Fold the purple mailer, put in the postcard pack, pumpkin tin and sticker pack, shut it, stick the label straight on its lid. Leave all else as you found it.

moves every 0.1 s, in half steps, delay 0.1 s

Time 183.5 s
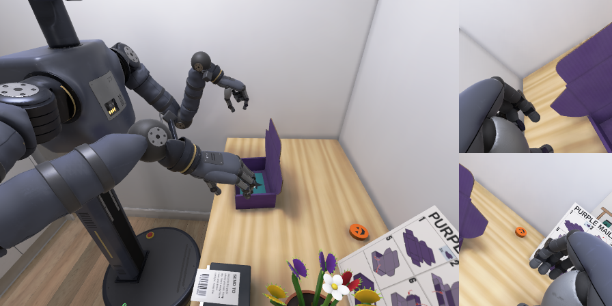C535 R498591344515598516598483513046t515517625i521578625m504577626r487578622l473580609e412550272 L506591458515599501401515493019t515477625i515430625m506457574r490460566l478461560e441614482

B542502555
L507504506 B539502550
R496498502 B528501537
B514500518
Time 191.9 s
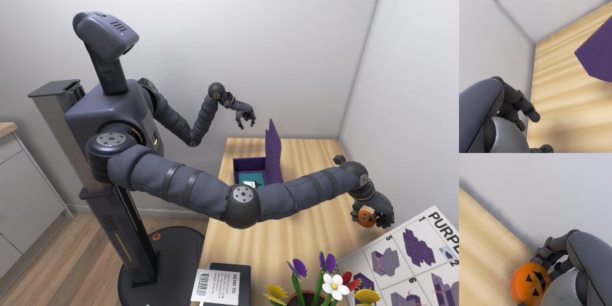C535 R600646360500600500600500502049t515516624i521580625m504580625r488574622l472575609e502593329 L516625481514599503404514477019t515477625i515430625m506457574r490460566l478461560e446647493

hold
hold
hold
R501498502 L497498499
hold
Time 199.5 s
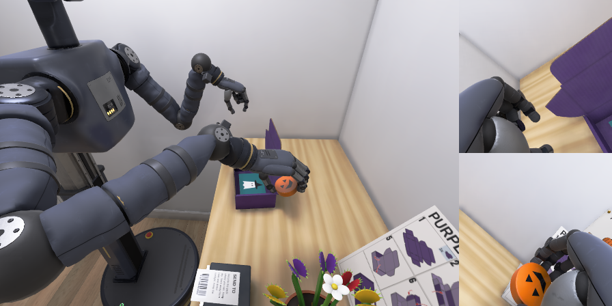C535 R530597349534594503594466507049t516516624i521580625m504580625r488574622l472575609e437558284 L505592454514599501401514497019t515477625i515430625m506457574r490460566l478461560e440614481

R491538574497488508500
R490548594496486511500
R487550598496484511500e553518551
R484550597497484512500e550520552
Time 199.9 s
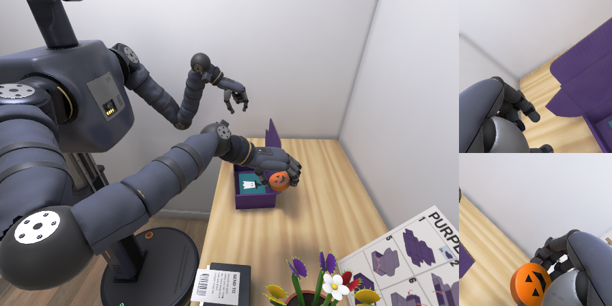C535 R528603361529596504595471514049t515516625i521580625m505580625r488574622l472575609e444562290 L505592454514599501401514497019t515477625i515430625m506457574r490460566l478461560e440614481

R486546596497484512500e549520557
R486548596496484511500 L500500500
R488548595496484511500
R488550595496484511500
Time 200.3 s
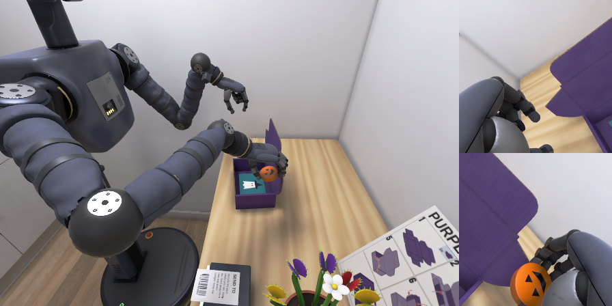C535 R525614382520598504594479526049t515516625i521580625m505580625r488574622l472575609e454566302 L505592454514599501401514497019t515477625i515430625m506457574r490460566l478461560e440614481

R488548595496486511500e539520572
R486548596497486512500e536518576
R486548596499484512500e531520578
R486550596498484510500e525522581
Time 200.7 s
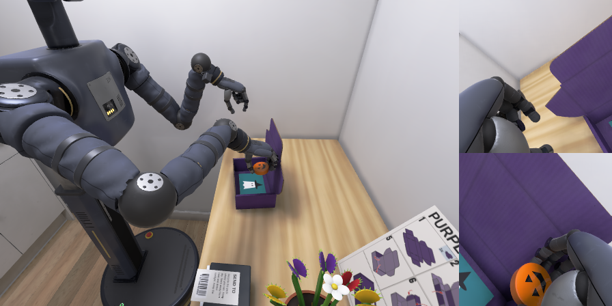C535 R522625402511599502592489537049t515516625i521579625m505580625r488574622l472575609e462571317 L505592454514599501401514497019t515477625i515430625m506457574r490460566l478461560e440614481

R486548596498484510500e522520584
R486548596496484511500e518518589
R488546591496486511500e511518589
R492530561499492507500e505512559
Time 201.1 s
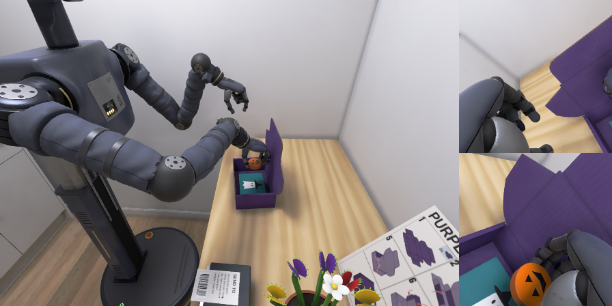C535 R518636423503600501588497548049t515516625i521579625m505580625r488574622l472575609e467576336 L505592454514599501401514497019t515477625i515430625m506457574r490460566l478461560e440614481

R497510523501496502500
hold
hold
hold
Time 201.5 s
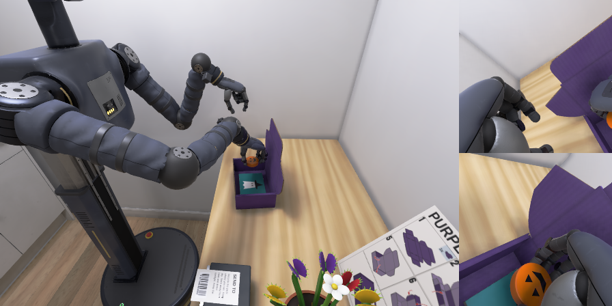C535 R517639431500600500586500551049t515516625i521579625m505580625r488574622l472575609e468577343 L505592454514599500401514497019t515477625i515430625m506457574r490460566l478461560e440614481

hold
R499500503
hold
L500500500
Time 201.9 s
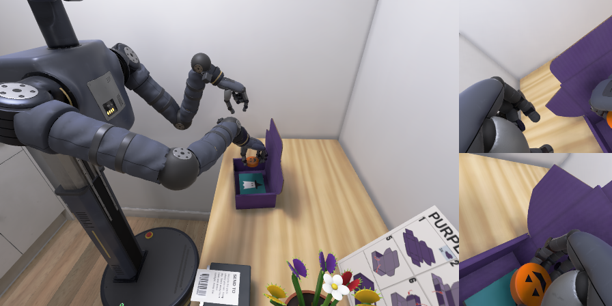C535 R517639431500600500586500551049t515516625i521579625m505580625r488574622l472575609e467577343 L506592454514599500401514497019t515477625i515430625m506457574r490460566l478461560e440614481

Rt502515498
R500500500
hold
R500512500
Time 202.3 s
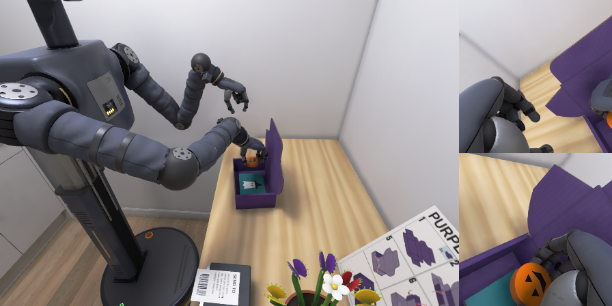C535 R517639431500600500586500551049t516516625i521580625m505580625r488574622l472575609e467577343 L506592454514599501401514497019t515477625i515430625m506457574r490460566l478461560e440614481

R500538500
R498562501
R498574501
R500570500
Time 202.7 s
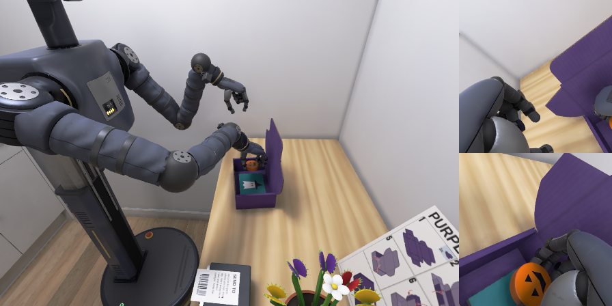C535 R517647431500600500586500551049t516516625i521580625m505580625r488574622l472575609e466581345 L506592454514599501401514497019t515477625i515430625m506457574r490460566l478461560e440614481

R501554502
R500532500t500509499i500495500m500497500e496510511
R500514500t500501500i500499500m500499500
R500502500t500499500i500501500m500501500r500502500l500502500
